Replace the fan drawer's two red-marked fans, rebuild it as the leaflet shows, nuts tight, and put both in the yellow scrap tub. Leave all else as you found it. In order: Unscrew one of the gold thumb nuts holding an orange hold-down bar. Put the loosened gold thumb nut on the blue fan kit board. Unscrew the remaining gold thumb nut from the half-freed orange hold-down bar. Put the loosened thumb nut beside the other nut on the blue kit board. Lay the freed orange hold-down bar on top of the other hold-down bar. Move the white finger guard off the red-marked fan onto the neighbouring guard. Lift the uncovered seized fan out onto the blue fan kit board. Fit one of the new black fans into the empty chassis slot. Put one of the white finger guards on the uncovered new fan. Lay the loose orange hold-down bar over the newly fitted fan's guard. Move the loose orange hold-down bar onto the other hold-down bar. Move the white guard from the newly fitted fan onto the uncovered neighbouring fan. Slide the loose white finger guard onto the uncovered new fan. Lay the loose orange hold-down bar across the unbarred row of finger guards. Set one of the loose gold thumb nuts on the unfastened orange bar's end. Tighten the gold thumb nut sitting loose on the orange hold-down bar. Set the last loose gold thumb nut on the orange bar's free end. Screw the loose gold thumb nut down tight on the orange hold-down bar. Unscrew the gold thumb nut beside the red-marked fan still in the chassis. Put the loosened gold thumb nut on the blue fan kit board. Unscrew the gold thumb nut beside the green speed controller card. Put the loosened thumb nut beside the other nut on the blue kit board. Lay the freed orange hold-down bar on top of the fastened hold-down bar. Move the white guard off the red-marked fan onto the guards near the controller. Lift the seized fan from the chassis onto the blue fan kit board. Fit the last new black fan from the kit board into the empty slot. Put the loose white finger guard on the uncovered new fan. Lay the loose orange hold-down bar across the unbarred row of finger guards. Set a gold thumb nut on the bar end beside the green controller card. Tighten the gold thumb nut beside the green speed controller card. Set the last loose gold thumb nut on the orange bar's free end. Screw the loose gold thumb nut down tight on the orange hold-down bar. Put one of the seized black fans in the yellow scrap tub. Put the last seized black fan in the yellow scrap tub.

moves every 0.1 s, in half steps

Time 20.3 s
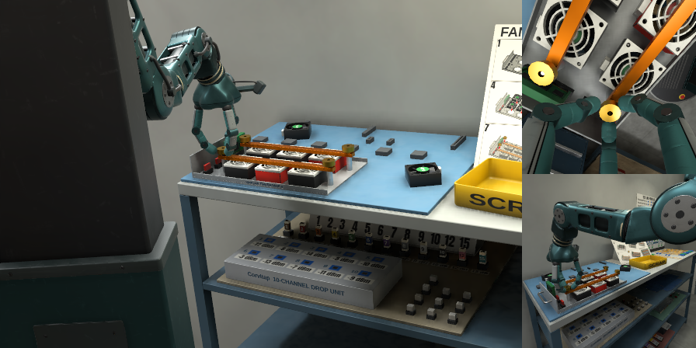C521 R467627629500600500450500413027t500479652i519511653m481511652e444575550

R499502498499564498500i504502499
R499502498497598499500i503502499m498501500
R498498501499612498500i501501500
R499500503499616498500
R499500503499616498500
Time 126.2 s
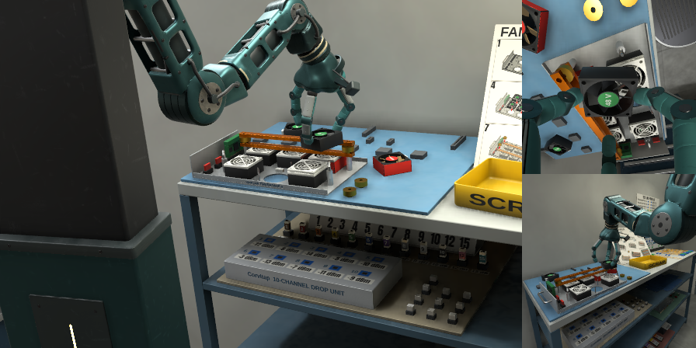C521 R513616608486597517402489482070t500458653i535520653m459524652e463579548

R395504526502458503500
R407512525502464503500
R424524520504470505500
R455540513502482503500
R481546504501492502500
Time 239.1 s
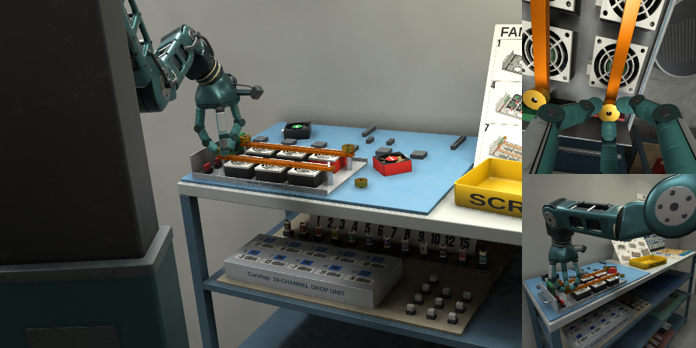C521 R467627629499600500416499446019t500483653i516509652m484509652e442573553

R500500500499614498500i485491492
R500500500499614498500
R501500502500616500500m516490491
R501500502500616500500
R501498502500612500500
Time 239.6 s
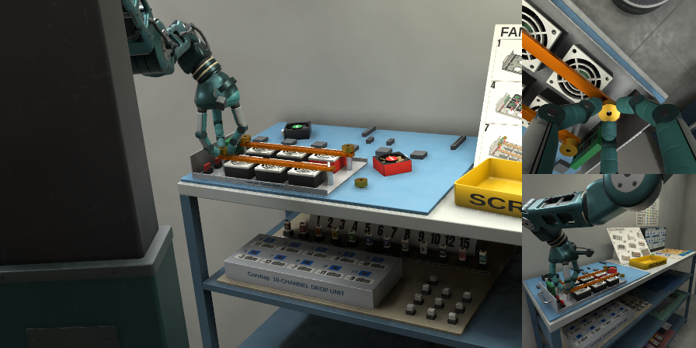C521 R467627629500600501411499545019t500483653i516509652m484509652e443560570

R501498502501604502500
R501500502503596503500
R500498500508598503500
R500498500512608504500
R500500500512614504500e536472509
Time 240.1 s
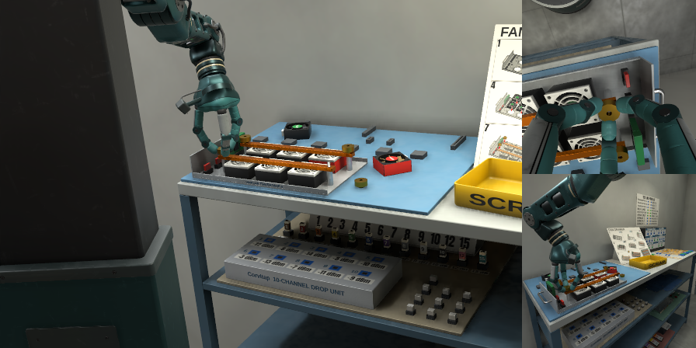C521 R467627629500600506473494596019t500483653i516509652m484509652e450542584

R501498502509616505500
R501498502505614507500
R502500504501614508500
R502500504495616509500
R502500504491614510500e533508485
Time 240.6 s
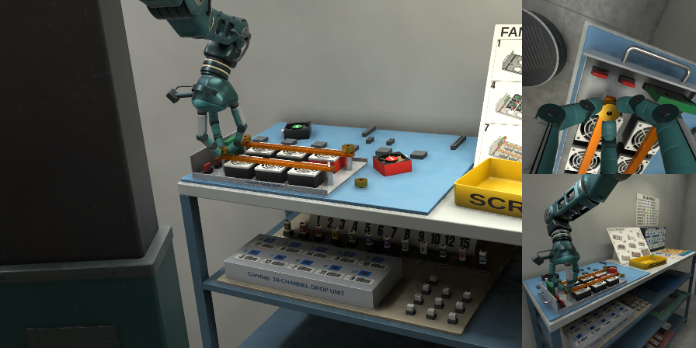C521 R467627629503600505569494572019t500483653i516509652m484509652e459540582

R502500504493598509500
R502500504496578506500
R501498502499564503500
R501500502500560500500
R501500502500576500500i486491492m515490491
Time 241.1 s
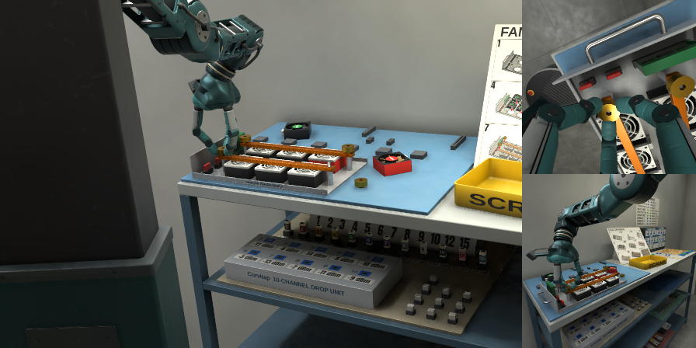C521 R467627629500600500600500502019t500482653i516509652m484509652e460554572

R501500502500598500500i486491492m515489491
R501500502500610500500i486491492m516489491
R500500500500614500500i486491492m515489491
R500500500500614500500i486491492m515489491
R500500500500614500500i486491492m515489491
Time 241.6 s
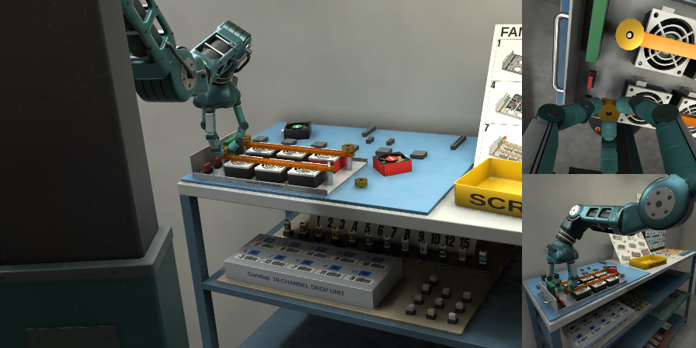C521 R467627629499600500564500423019t500482653i516509652m484509652e453570555

R500500500499616498500i486491492m515489491
R500500500499612498500i486491492m515489491
R501498502502576499500i486491492m515489491
R501498502502532499500i486491492m515489491
Ri486490492m515489491
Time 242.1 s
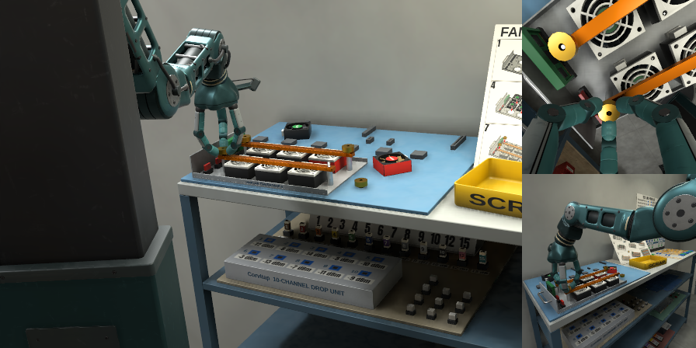C521 R467627629500600500493500400019t500483653i516509652m484509652e447574548

Ri486490492m515489491
R501498502500500500500t500512494i488492493m513490492
R501498502500498500500t500505498i495496498m506496498
R501500502500496500500t500499500i501500500m499500500
R501500502500494500500
R500500500500488500500t500498500i501501500m499501500
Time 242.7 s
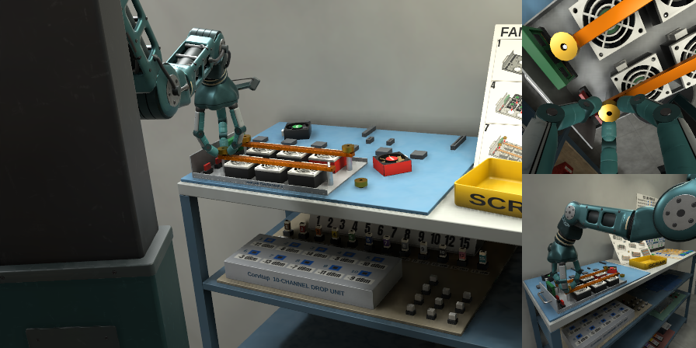C521 R467627629500600501495501400023t500481653i517510653m482510653e447574548

R500500500498456501500t500498500i501501500m499501500
R502502499498416501500t500495499i503502499m497502499
R502502499500392500500t500495499i505503499m496502499
R500500500501384502500t500496500i503502500
R501498502501384502500
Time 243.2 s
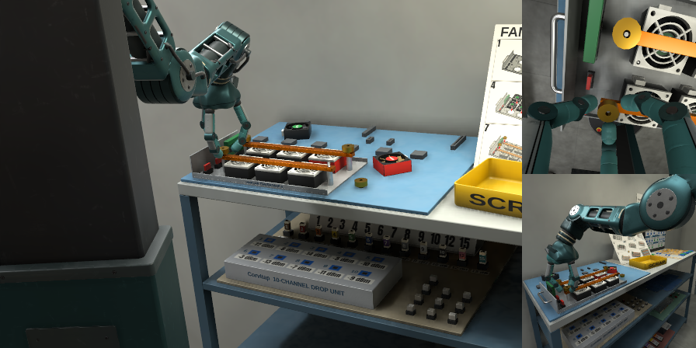C521 R467628629500600500570500429033t500475652i522513652m479512652e453570554

R501498502501384502500
R501500502502386499500
R501498502502386499500
R498498501502390499500
R498498501504398498500
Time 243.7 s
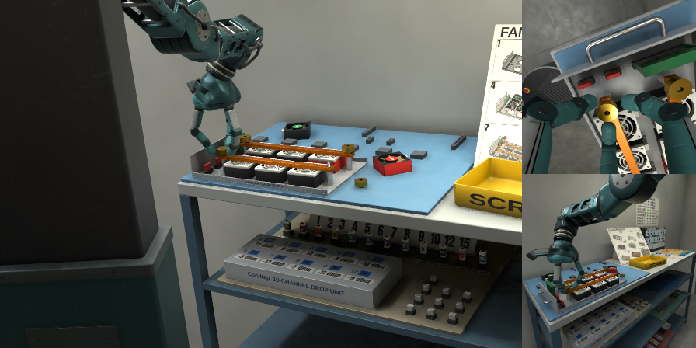C521 R468627629500600501599500513034t500475653i522513652m478513652e460553572

R497500499505400496500
R499500498508394493500
R498500496509388490500
R497500497507386491500
R497500497501386491500
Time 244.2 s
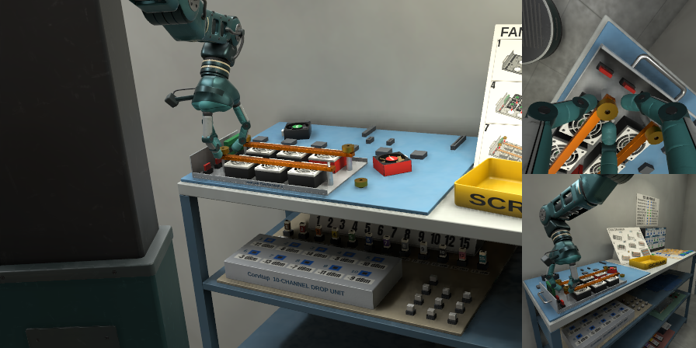C521 R468627629502600510536490593034t500475653i522513652m478513652e457542582

R497500499497386493500
R500500500493384494500
R500502500488386496500
R499500503488392496500
R499498503490406497500
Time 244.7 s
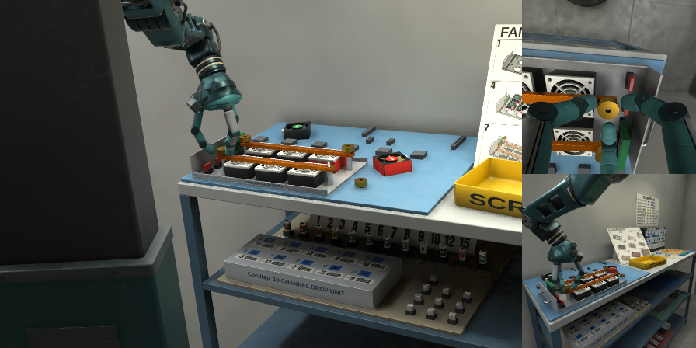C521 R467627630499600502440497580034t500475653i522513652m478513652e448544583

R500500496494416496500
R499500498499412498500
R498502496500400500500
R499500498500390500500
R499500498502386499500
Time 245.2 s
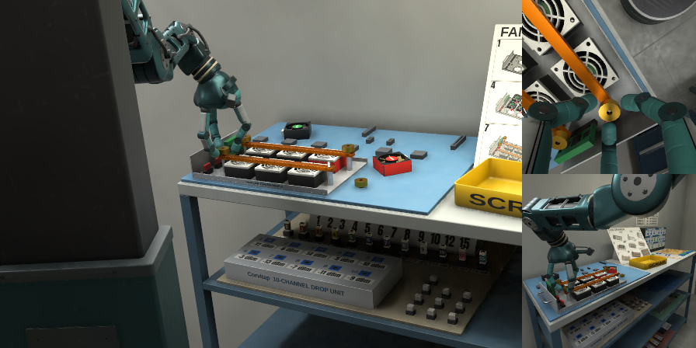C521 R467627629499600500400499504034t500475653i522513652m478513652e442563567

R500500500502386499500
R502500499502386499500
R502500499502386499500
R501500497500386500500
R502500499502410499500
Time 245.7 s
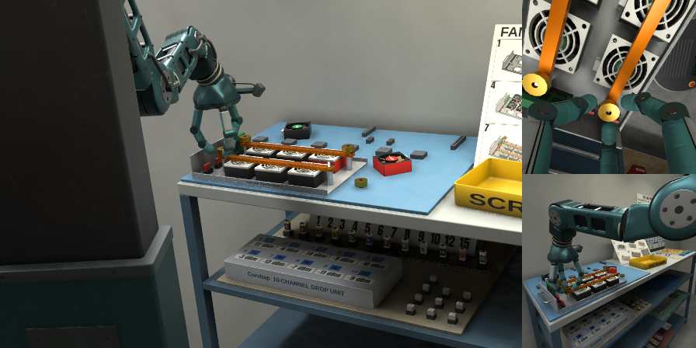C521 R467627629499600500445499417034t500475653i522513652m478513652e443574551

R503500501502454499500
hold
R500500500500498500500
hold
hold
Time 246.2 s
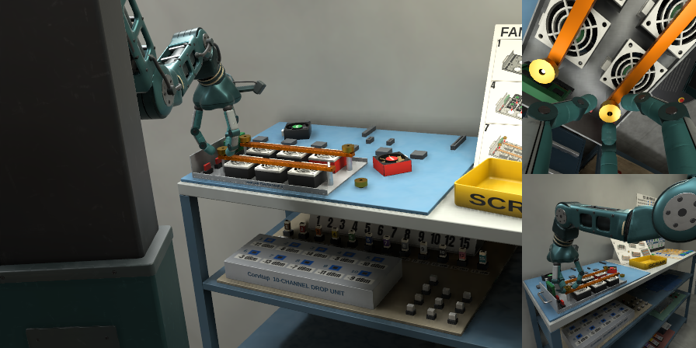C521 R467627629500600500455500411034t500475653i522513652m478513652e444574549

R499500498500504500500t500506500i496498500m504498500
hold
R499500498498504501500t500506499i496497500
R500500500498506501500t500506500i496497500m504498500
R500500500500508500500t500501499i496497500m504498500
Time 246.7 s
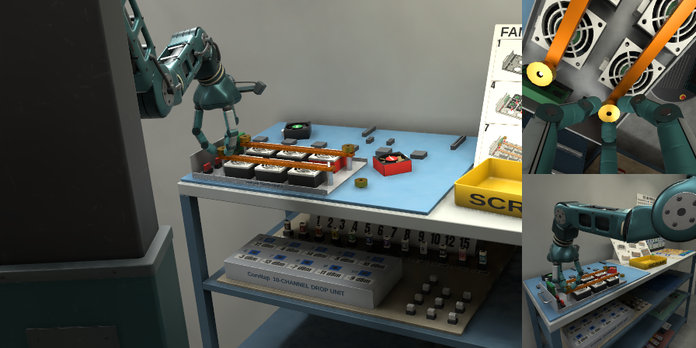C521 R467627629499600500451500413023t500481653i517510653m482510652e444574550

R500500500500516500500i496497500
R499500498500550500500t500504498i496498498m503498498
R497502499497590499500t500510496i491495495m509495495
R498502501499610498500t500515494i486492491m515491491
R499500503499614498500t500515493i485491491m516491491
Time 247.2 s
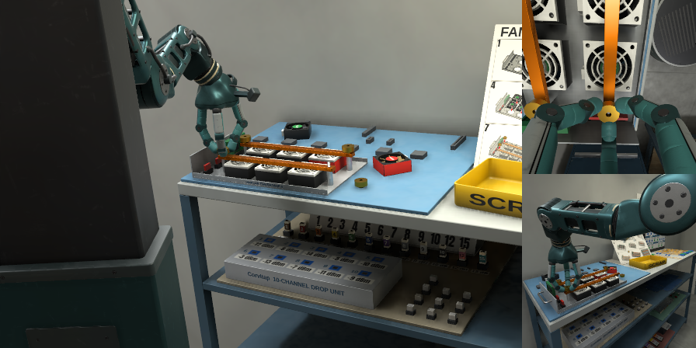C521 R467628629499600500408499460019t500483652i515509652m483510652e442571555

R499498503500616500500t500514494
R499498503500616500500
R499498503499616498500
R499498503498614501500
R502498504501604502500
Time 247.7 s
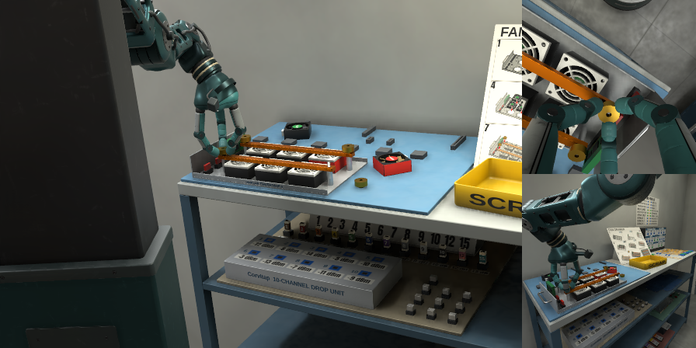C521 R467628629500600500414500550019t500483652i515509652m483510652e443557573

R502498504503594501500
R501498502507594501500
R501498502512604504500e536436535
R501498502513612506500
R503498501511616506500
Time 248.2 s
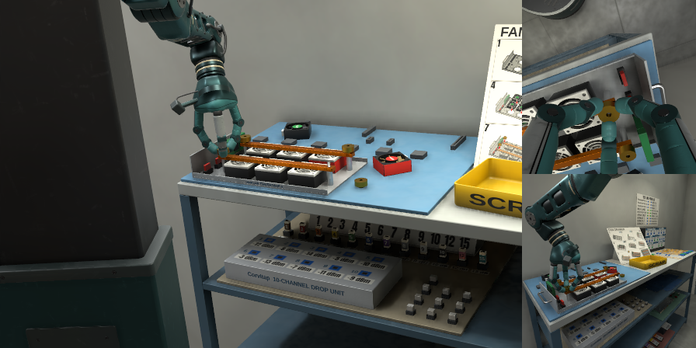C521 R467628629502600508497492600019t500483652i515509652m483510652e451540584

R503498503507616506500
R503498503501616508500
R503498503497616510500
R505498502494616511500e537510485
R505498502492606512500
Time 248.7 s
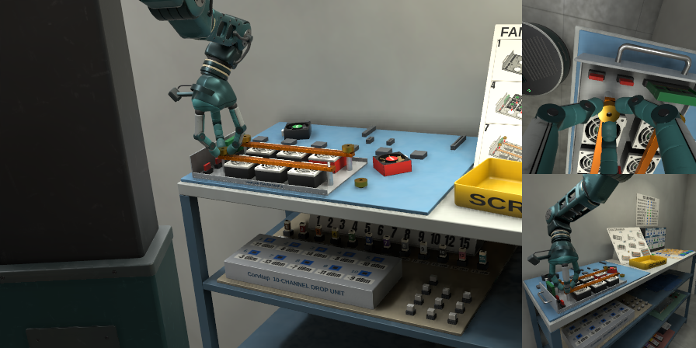C521 R467628629502600502584497554019t500483652i515509652m484510652e460540582

R504498500495586509500
R502498499500568504500
R502498499501562502500
R504498498500576500500
R504498498500596500500
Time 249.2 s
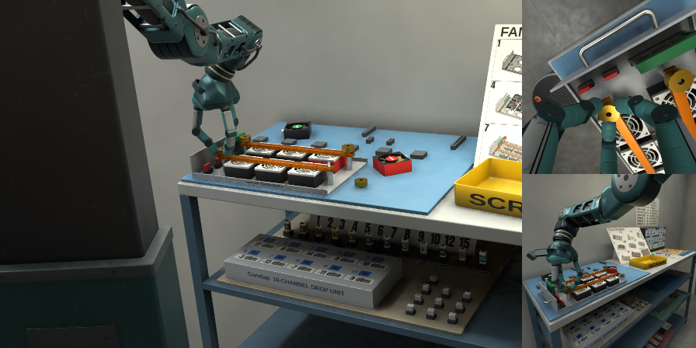C521 R467628629500600499600500497019t500483652i515509652m483510652e460555570

R501498497502610499500
R501498497502616499500
R501498497503616501500t500513494m515490491
R500498496502616499500m515490491
R498498496502616499500m515490491
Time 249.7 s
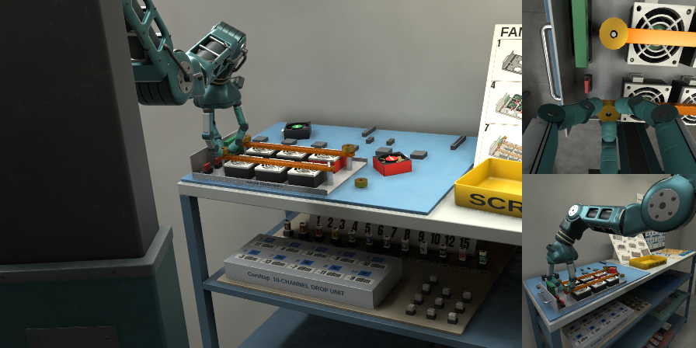C521 R467628629500600498541499409019t500483652i515509652m484509652e452570553

R498498496502616499500m515490491
R499498498504586498500m515490491
R497498499504542498500m515490491
Rm515489491
Rm515489491
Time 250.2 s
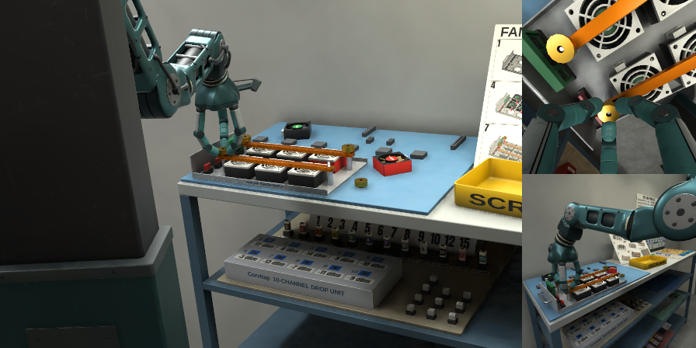C521 R468628629500600500492500400019t500483652i515509652m484510652e447574548

Rt500512494i486492492m514490492
R497498499500498500500t500506498i493496497m507495497
R497498499500496500500t500499500i500500501m500500501
R497498499500494500500i501500500m499500500
R497498499500492500500t500499499i501501499m499501499
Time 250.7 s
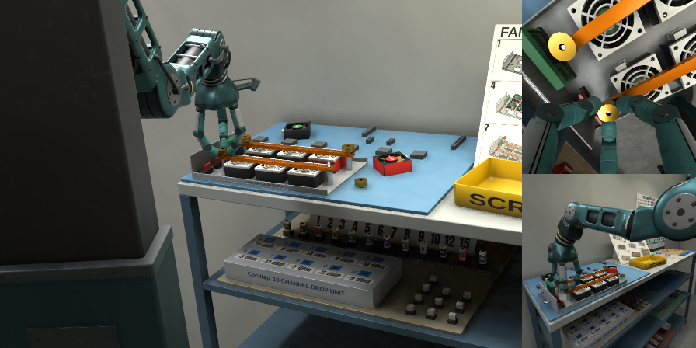C521 R467627629500600500495500400023t500481653i516509653m482510652e447574548

R500500500498464501500t500499499i502501499m498501499
R500500500498424501500t500497499i502501499m497502499
R500500500500396500500t500495500i504502500m496502501
R501498502503382501500t500495500m498501501
R503498501503378501500t500497501
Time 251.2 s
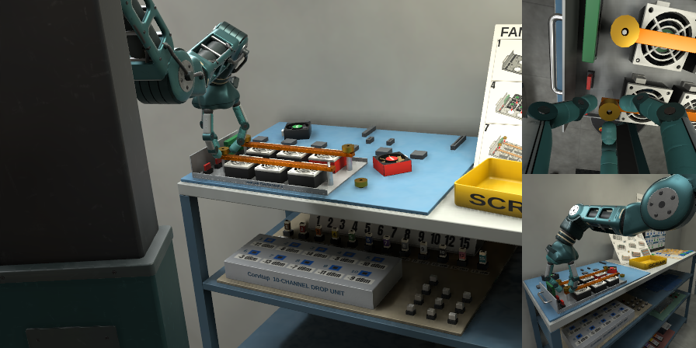C521 R467628629500600500568500427032t500475652i520512652m479512652e452570554

R503498503501378502500
R501500502500380500500t500501500
R501498502500386500500
R498498501500388500500
R498498501505386496500
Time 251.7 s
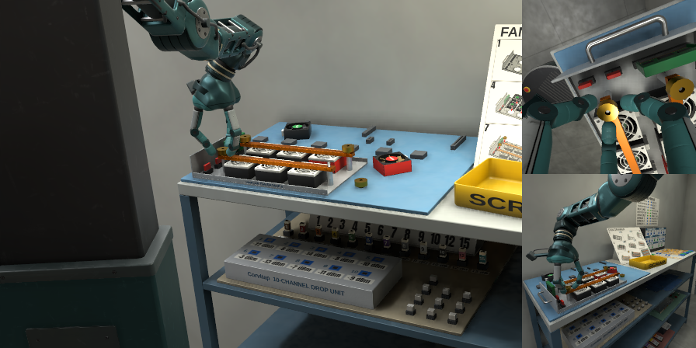C521 R467627629501600501597499523032t500475653i521512652m479512652e460552572

R497500499509380494500m499500500
R498500496510378492500e483448548
R497498497507376491500
R496502495503378490500
R497498499499378492500
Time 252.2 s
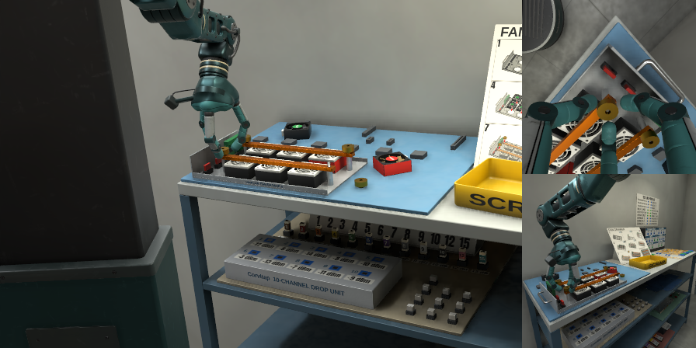C521 R467627629502600510523490597033t500475653i521512652m478512652e455541583

R499500498493378494500
R500502500489378494500
R499500503488376496500
R498502501488378496500
R499500498492386497500
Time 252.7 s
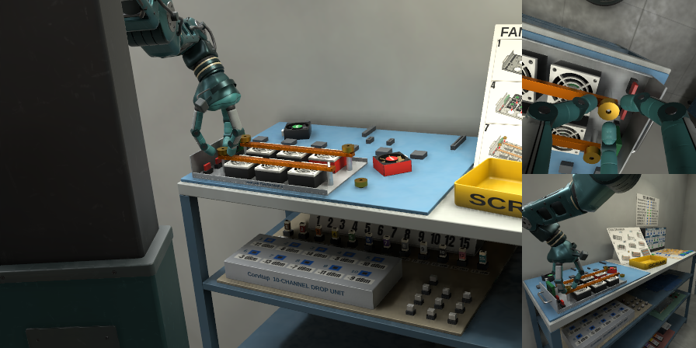C521 R467628629499600501423499564033t500475653i521512652m478512652e446549579

R499500498497394499500
R501500497500392500500
R501502497500384500500
R501500497502378499500
R499500498502378499500
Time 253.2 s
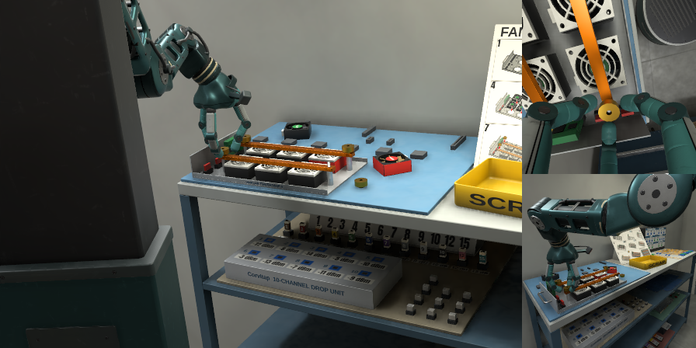C521 R467627629499600500406499467033t500475653i521512652m478512652e442568560

R499500498502380499500
R502500499500384500500
R504498500502412499500
R503498501502456499500
hold
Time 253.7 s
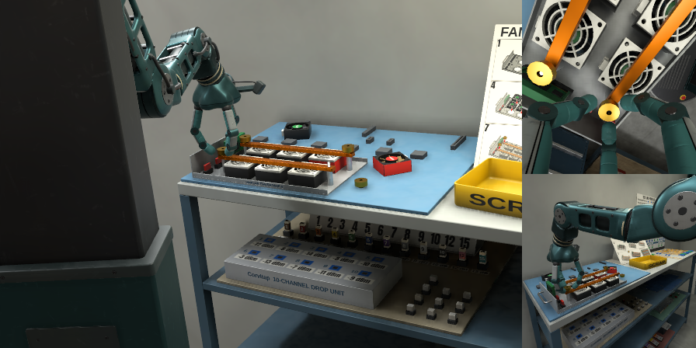C521 R467627629500600500452500412033t500475653i521512652m478512652e444574550

R500502500
hold
Rt500505500i496498500m504497500
R500500500500504500500
Rt500505500i496498500m504497500
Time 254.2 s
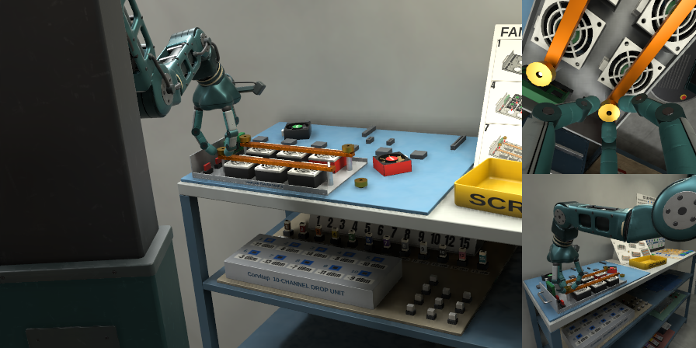C521 R467627629500600500451500413027t500479653i519511652m481511653e444574550

R500500500500504500500t500505500i496498500m505497500
R500500500500506500500t500505500i496498500
R500500500500508500500t500500499i496498500m500500499
R500502500500532500500t500505497i494497497m507496496
R499502498498572501500t500509496i489494494m512493494
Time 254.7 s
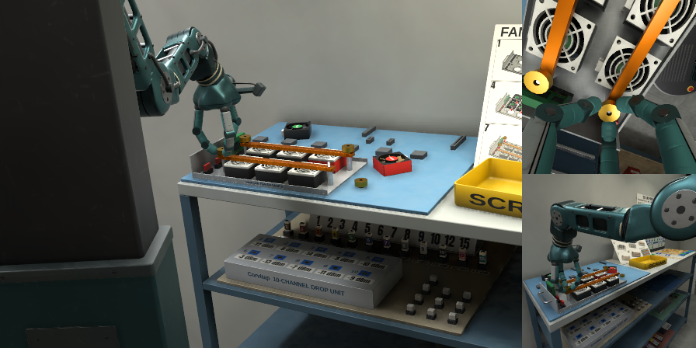C521 R467628629500600500436500423021t500481652i516509653m483510652e443574550

R500500500498602501500t500511496i489494494m513493494
R498500501500614500500i489494494m513493494
R498500501499618498500t500511495i487493493m514492493
R498500501499620498500t500512494i485491492m515491492
R498500501500618500500t500513494i484491491m516491491
